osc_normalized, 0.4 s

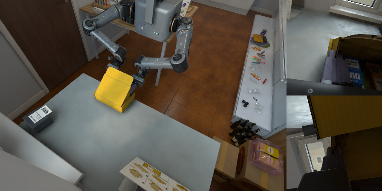R 535 -112 883, 96 -1 -29, 2 100 3, 2. L 536 109 884, 96 1 -27, 2 -100 3, 2. Base. Camera 1099 476 1705, -56 -26 -79, -49 87 6

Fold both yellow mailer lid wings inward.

[0.004, -0.003, 0.003, -0.002, 0.008, 0.002, 0.71, -0.001, 0.003, 0.000, 0.003, -0.003, 0.002, 0.71, 0.000, 0.000, 0.000]
